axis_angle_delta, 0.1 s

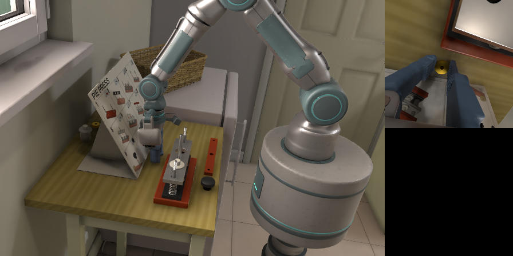R 513 30 15, -11 10 -99, 1 100 10, 28. Base. Camera 348 1070 710, 5 -88 -47, -99 -11 11

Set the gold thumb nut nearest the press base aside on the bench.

position: 0.0 0.0 0.0; rotation: -0.46 -0.87 -0.16 0.1; gripper: 1.9
base: 0.0 0.0 0.0
